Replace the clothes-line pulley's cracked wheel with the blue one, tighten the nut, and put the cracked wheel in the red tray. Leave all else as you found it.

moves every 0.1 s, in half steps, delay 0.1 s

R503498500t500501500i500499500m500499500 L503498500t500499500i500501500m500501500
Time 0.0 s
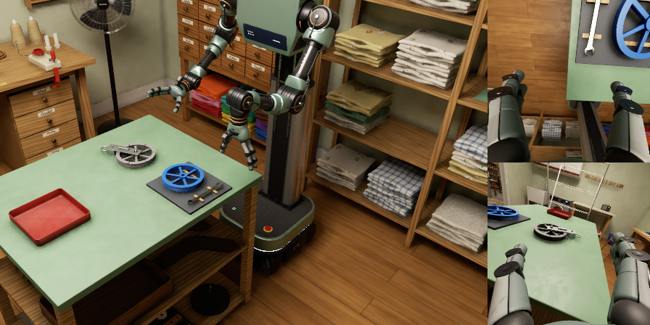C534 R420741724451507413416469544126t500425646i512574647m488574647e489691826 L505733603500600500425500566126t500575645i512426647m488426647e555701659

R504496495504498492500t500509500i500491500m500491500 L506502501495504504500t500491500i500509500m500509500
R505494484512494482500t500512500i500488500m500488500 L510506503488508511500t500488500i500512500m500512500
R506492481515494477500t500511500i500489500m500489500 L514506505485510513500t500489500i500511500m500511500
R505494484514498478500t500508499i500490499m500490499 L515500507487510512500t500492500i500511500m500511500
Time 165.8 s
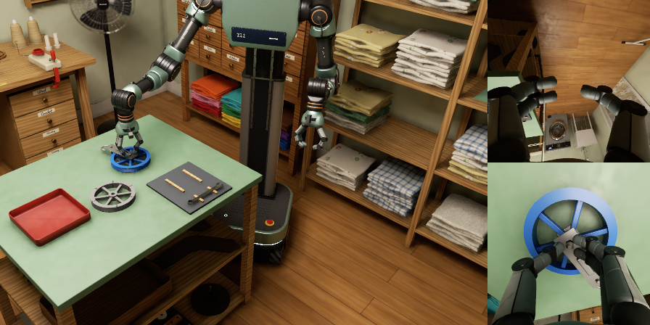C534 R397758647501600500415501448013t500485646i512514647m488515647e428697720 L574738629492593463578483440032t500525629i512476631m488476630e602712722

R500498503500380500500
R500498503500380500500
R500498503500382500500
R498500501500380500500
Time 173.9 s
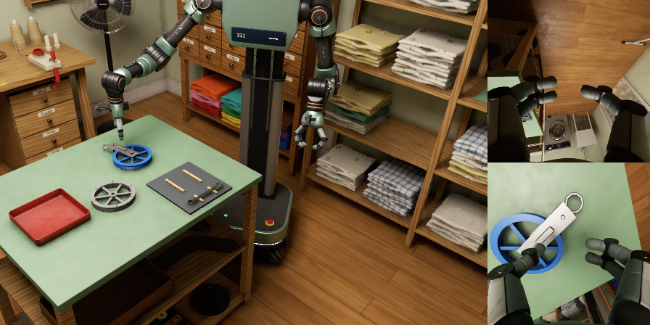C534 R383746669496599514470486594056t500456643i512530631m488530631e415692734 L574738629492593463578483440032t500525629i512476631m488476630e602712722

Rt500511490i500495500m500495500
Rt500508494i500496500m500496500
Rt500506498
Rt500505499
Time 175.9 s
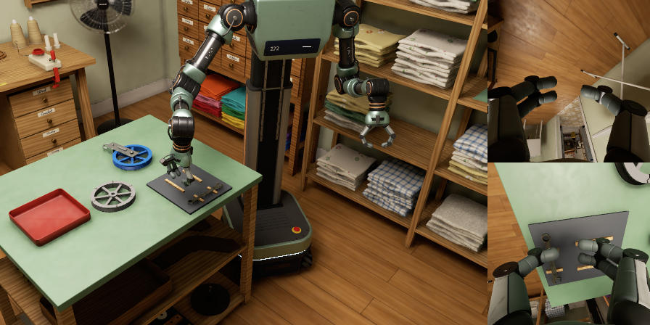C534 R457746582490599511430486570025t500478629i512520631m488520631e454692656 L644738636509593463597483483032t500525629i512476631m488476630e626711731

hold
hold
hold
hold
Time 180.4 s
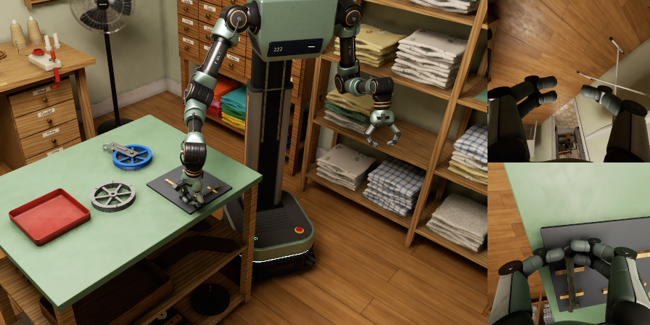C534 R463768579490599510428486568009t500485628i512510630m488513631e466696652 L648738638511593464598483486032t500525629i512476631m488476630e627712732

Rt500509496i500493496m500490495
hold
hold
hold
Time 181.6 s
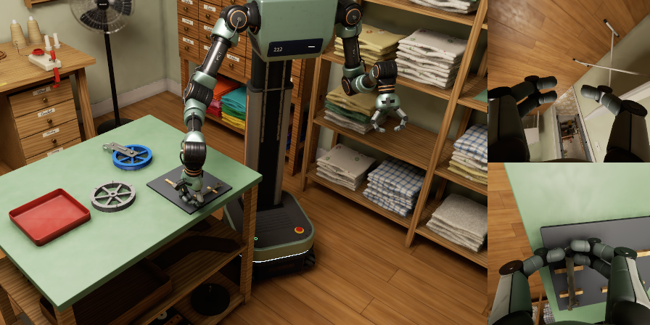C534 R463767579490599510428486568008t500486628i512510630m488513631e466696652 L650716631514587452595475484032t500525629i512476631m488476630e634710726

R501476502 L507442485490504493500
R500458503 L504470495
R500440503t500508496m500489492
R500426503t500510495i500491495m500488491 L501498502498500501500
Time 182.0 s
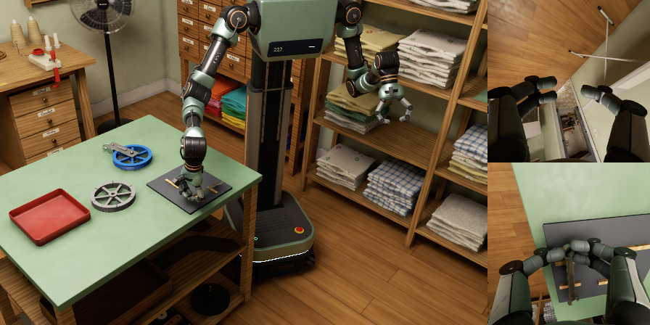C534 R463760579490599509428486568008t500486629i512510630m488512632e464696652 L651706628517583447594470483032t500525629i512476631m488476630e637709720

R502424503500498500500t500511494i500490494m500486490
R512424499502486499500
R524432495502468499500
R534452493502454499500t500511495
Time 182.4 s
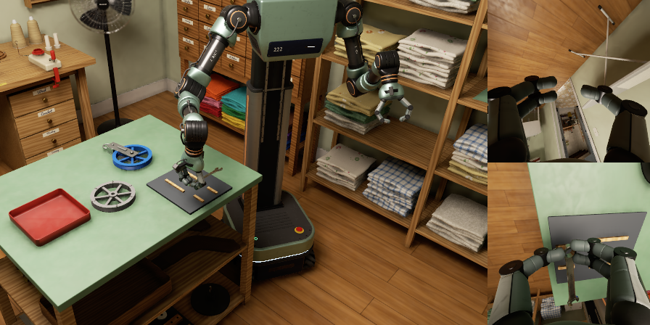C534 R464746578489599509424486563008t500486628i512510630m488512632e459693652 L651706628517583447594470483032t500525629i512476631m488476630e638709720

R541472495503444500500
R543482494503440500500
R543484494502440499500
R543484494502440499500m500485489
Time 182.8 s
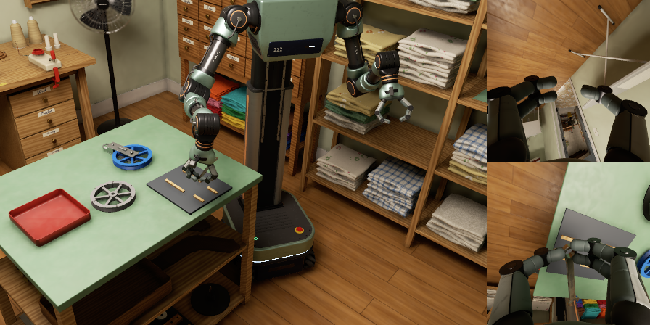C534 R472740576486599505405485528008t500486628i512510630m488513632e463694651 L651706628517583447594470483032t500525629i512476631m488476630e638709720

R543484494503438500500
R543482494503440500500
R541482492500440500500
R541484492500440500500
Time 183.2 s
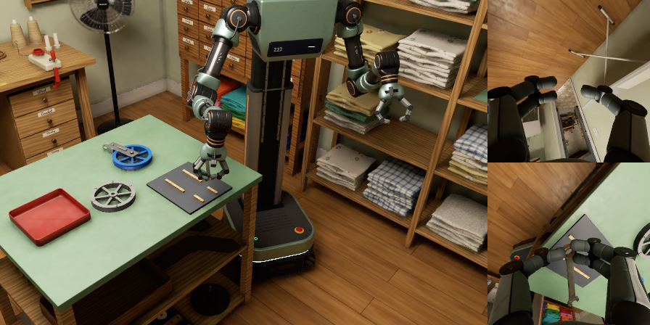C534 R481737575485599500402486486008t500486628i512510630m488513632e469697650 L651706628517583447594470483032t500525629i512476631m488476630e638709720

R543484494501438502500
R543482494501438502500t500510496m500485488
R541482495501440502500
R540484493503440500500
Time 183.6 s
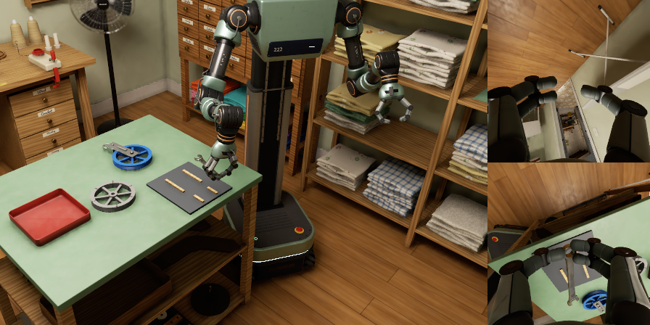C534 R490734573486599494418485445008t500486628i512510630m488512631e476699649 L651706628517583447594470483032t500525629i512476631m488476630e638709720

R541482492501438502500 L500498503
R541482492501440502500
R538484495501444502500
R525490497501464502500
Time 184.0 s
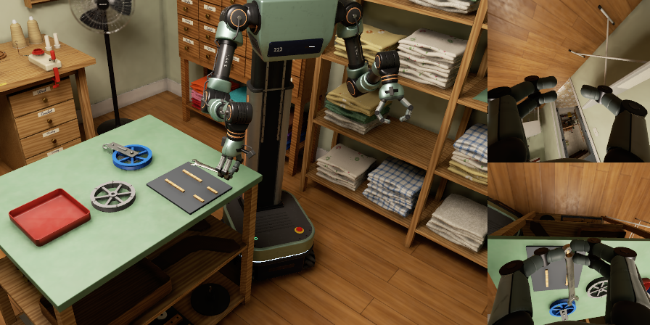C534 R499731571489599490448485416008t500486628i512510630m488512631e483701648 L651706628517583447594470483032t500525629i512476631m488476630e638709720

Rm500484487
R500498503500498500500
hold
R501496502500496500500
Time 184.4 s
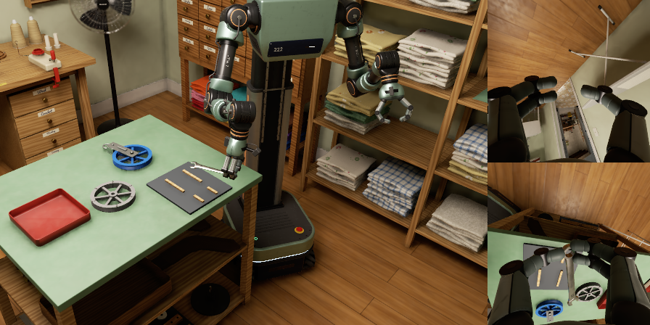C534 R501730570489599489459485410008t500486628i512510630m488512631e485701648 L651706628517583447594470483032t500525629i512476631m488476630e638709720

R516492498500476500500
R534486495498454501500
R543482494500442503500t500509497i500490495m500484486
R541482492500440503500
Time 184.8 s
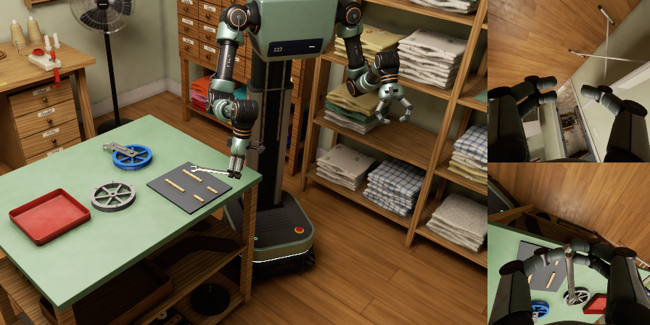C534 R505729569492599486479485404008t500486628i512510630m488512631e487701648 L651706628517583447594470483032t500525629i512476631m488476630e638709720

R541484492501438502500
R540484493498438501500
R540484493498438501500
R540482493498440501500
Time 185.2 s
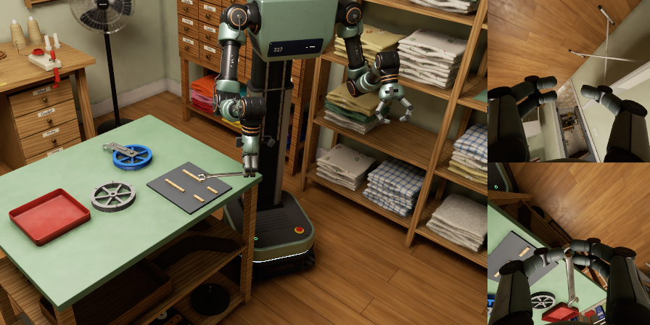C534 R514726568497599483522484404008t500486629i512510630m488512631e493701646 L651706628517583447594470483032t500525629i512476631m488476630e638709720

R540482493498440501500
R541482492498438501500
R540484491498440501500
R539482492498440501500
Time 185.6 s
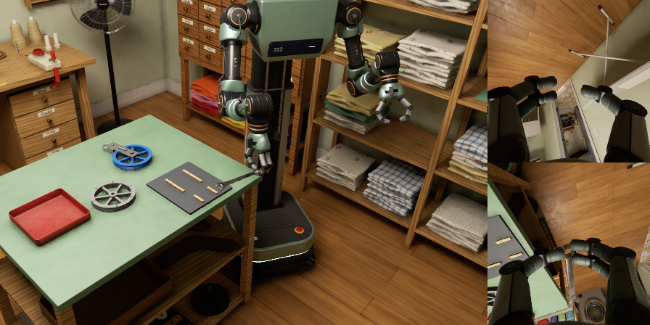C534 R523723566504598483561484422008t500486629i512510630m488512631e498700644 L651706628517583447594470483032t500525629i512476630m488476630e638709720

R540484493498438501500
R540482493498440501500
R541484492498440501500m500483485
R540482491497440500500
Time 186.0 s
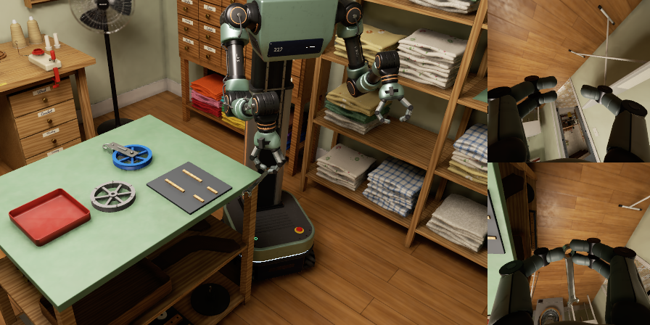C534 R531720564510598485588484455008t500486629i512510630m488512631e504698641 L651706628517583447594470483032t500525629i512476631m488476630e638709720

R539484492497438500500
R539482492497438500500
R539482492497440500500
R541482492497440500500
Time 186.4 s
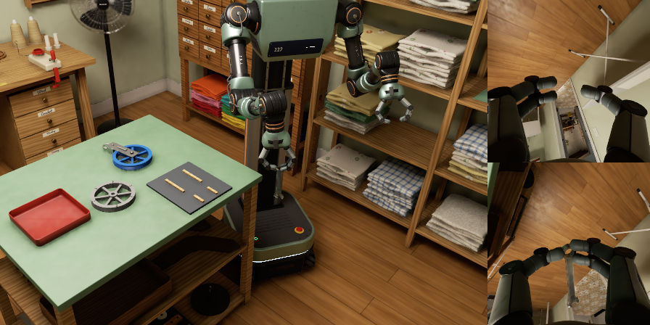C534 R540717562516598490599484497008t500486629i512510630m488512631e509694637 L651706628517583447594470483032t500525629i512476631m488476630e638709720

R541484492497440500500
R541482492497438500500
R541482492499438498500
R540482491499440498500
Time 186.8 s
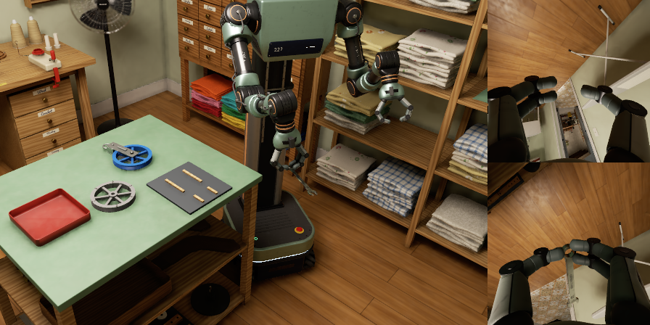C534 R549714560519598497590484539008t500486629i512510630m488512631e515688633 L651706628517583447594470483032t500525629i512476631m488476630e638709720

R540482491497440500500
R540484491497440500500
R539484492499440498500
R539482492499442498500
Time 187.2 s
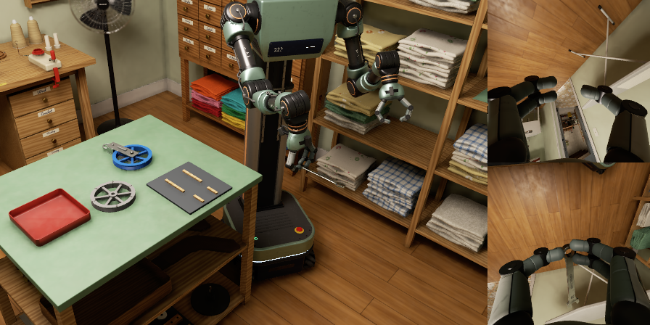C534 R557711558519598505566483574008t500486629i512510630m488512631e521680627 L651706628517583447594470483032t500525629i512476630m488476630e638709721

R533484494499450498500
R525488497499462498500
R512492499499480498500t500509498i500491495m500483484
hold
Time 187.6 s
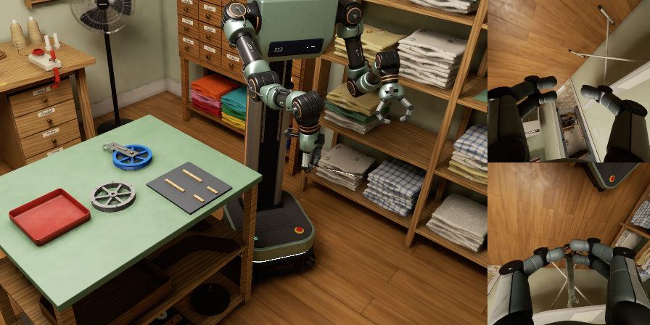C534 R564709556518598511538483591008t500486629i512510630m488512631e526670623 L651706628517583447594470483032t500525629i512476631m488476630e638709721

hold
hold
Rt500512495
hold
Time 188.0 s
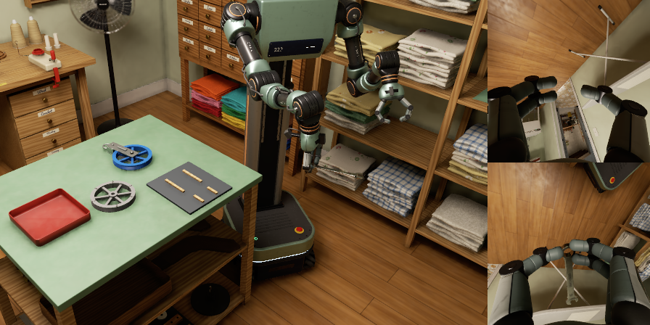C534 R564708556518598511537483591009t500484631i512509630m488512630e526670623 L651706628517583447594470483032t500525629i512476631m488476630e638709721

R497498502
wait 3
Rt500512494i500492496 B499500501
B495498502
B490497504
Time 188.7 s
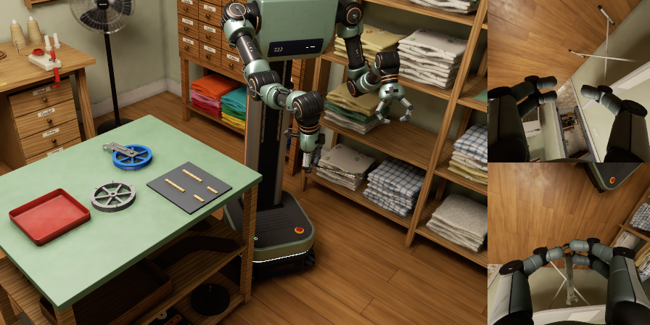C534 R564708556518598511538483591009t500484631i512509630m488512630e526670623 L651706629517583447594470483032t500525629i512476631m488476630e638709721

B485495507
B479493510
R497496507 B474491512
B469489514
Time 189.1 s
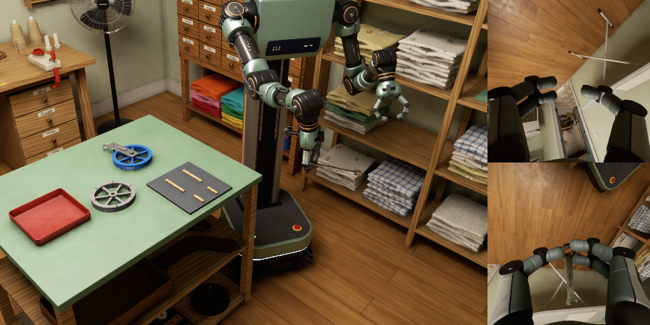C534 R564709561517598511536483592009t500484631i512509630m488512630e524670627 L649706635517583447594471485032t500525629i512476631m488476630e635709728

B464487517
B459485520
B455484521
B451483523
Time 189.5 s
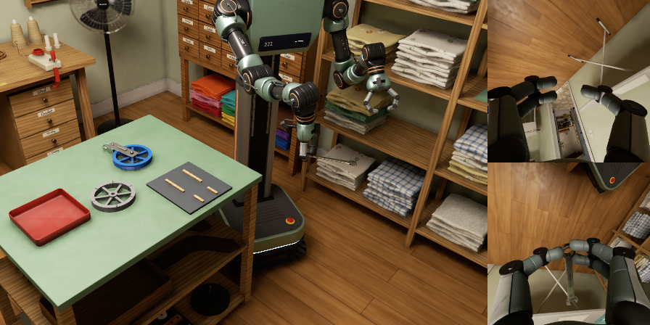C534 R562709574517598512531483593009t500484631i512509630m488512630e520670638 L644706652520583448595471489032t500525629i512476631m488476630e625709744

B447481525
B444480526
B440478528
B437477530
